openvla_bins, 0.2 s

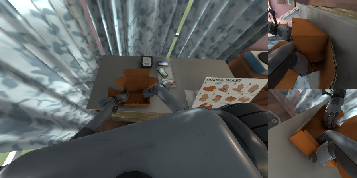R 123 61 778, 13 26 96, -99 9 11, 3, tips 15 37 123, 24 57 124, 6 57 124, -13 56 121. L -84 48 786, 1 -37 93, -100 -2 1, 0, tips 14 -40 122, 24 -53 125, 6 -53 123, -13 -53 121. Base. Head -14 62. Camera 1528, 0 -47 -88

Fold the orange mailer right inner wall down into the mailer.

127 125 128 143 112 134 1 127 119 133 128 133 130 128 130 129 128 129 128 128 128 128 128 128 128 1 128 128 128 128 128 128 128 128 128 128 128 128 128 128 128 128 128
